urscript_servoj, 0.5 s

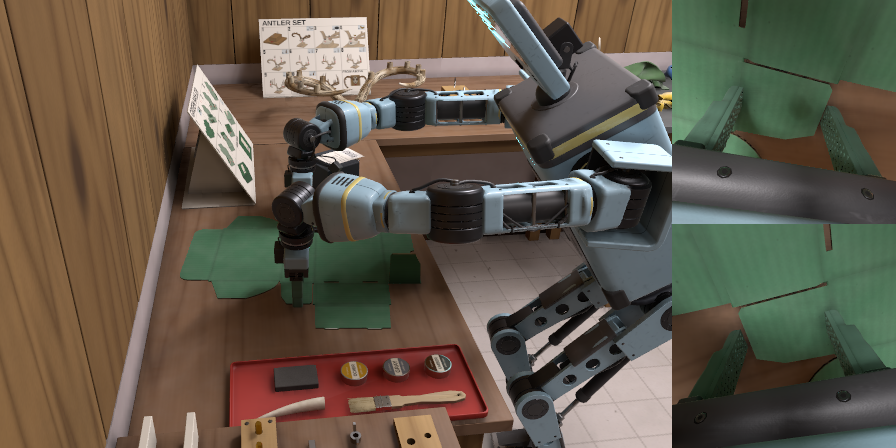R joints 119 12 -88 47 -90 86 -145, 677 -121 15, 0 7 -100, 0 100 7, 71. L joints 128 22 -109 54 -72 77 -150, 675 209 16, 0 -8 -100, -1 100 -8, 71. Torso joints 322. Base. Camera 609 1321 791, -1 -87 -49, -100 1 1
servoj([2.0764, 0.2050, -1.5419, 0.8232, -1.5673, 1.4967, -2.5228]) # right
rq_move(91) # right
servoj([2.2266, 0.3825, -1.8949, 0.9354, -1.2589, 1.3463, -2.6260]) # left
rq_move(92) # left
set_torso([0.322])
set_base([0.000, 0.000, 0.0000])

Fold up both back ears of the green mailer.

servoj([2.0876, 0.2012, -1.5357, 0.8278, -1.5608, 1.5063, -2.5144]) # right
rq_move(92) # right
servoj([2.2366, 0.3770, -1.8854, 0.9381, -1.2524, 1.3583, -2.6193]) # left
set_base([0.000, 0.000, -0.0003])
